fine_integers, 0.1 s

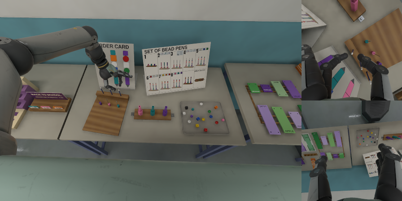R 392 -501 536, 0 0 -100, 0 100 0, 126, tips 0 -75 145, 23 74 147, 0 74 147, -23 74 147. L 599 221 132, -15 -28 -95, -73 68 -8, 24, tips 0 24 145, 23 -100 132, 0 -17 147, -23 -102 129. Base. Head 2 59. Camera 123 2 763, 52 2 -86, 4 -100 0
39196,-50109,53615,-9,-31397,-25,12610,0,-7531,14509,2303,7363,14674,0,7363,14674,-2303,7363,14674,59897,22125,13238,11228,-26442,2901,2378,0,2407,14511,2303,-9970,13180,0,-1741,14685,-2303,-10221,12932,0,0,0,351,10233

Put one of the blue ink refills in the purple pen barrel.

39218,-50133,53598,-8,-31406,-28,12610,0,-7528,14510,2303,7360,14675,0,7360,14675,-2303,7360,14675,59909,22094,13246,11229,-26438,2903,518,0,1856,14357,2303,-10160,12994,0,-862,14321,-2303,-10073,13079,-17,-8,-3,344,10229
